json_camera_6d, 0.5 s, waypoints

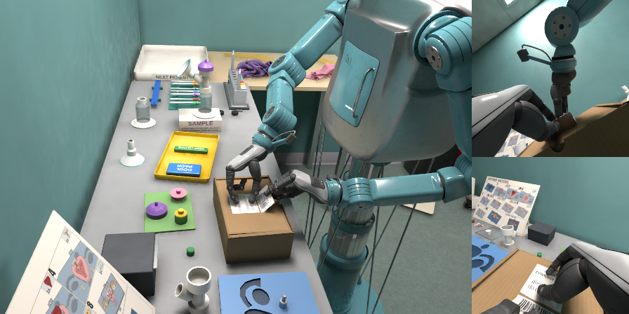R 20 104 966, 4 100 2, -98 4 -18, 12, tips 15 28 124, 16 65 125, 6 44 74. L 85 93 972, -87 38 30, 48 63 61, 0, tips 15 -39 123, 17 -50 125, 6 -45 63. Base. Camera 684, 6 -85 -52
{"right": {"position": [0.020, 0.104, 0.966], "rotation": [0.177, 0.016, -0.984, -0.983, 0.042, -0.176], "gripper": 0.012, "thumb": [0.015, 0.028, 0.124], "index": [0.016, 0.065, 0.125], "middle": [0.006, 0.044, 0.074]}, "left": {"position": [0.085, 0.093, 0.972], "rotation": [-0.047, -0.675, 0.737, 0.484, 0.630, 0.608], "gripper": 0.000, "thumb": [0.015, -0.039, 0.123], "index": [0.017, -0.050, 0.125], "middle": [0.006, -0.045, 0.063]}, "base": [0.000, 0.000, 0.000]}

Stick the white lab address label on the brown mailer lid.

{"right": {"position": [0.020, 0.110, 0.971], "rotation": [0.172, 0.022, -0.985, -0.984, 0.047, -0.170], "gripper": 0.013, "thumb": [0.015, 0.027, 0.125], "index": [0.014, 0.068, 0.126], "middle": [0.006, 0.043, 0.075]}, "left": {"position": [0.083, 0.086, 0.967], "rotation": [-0.047, -0.676, 0.735, 0.483, 0.629, 0.609], "gripper": 0.004, "thumb": [0.015, -0.031, 0.124], "index": [0.016, -0.059, 0.125], "middle": [0.006, -0.045, 0.065]}, "base": [0.000, 0.000, 0.000]}
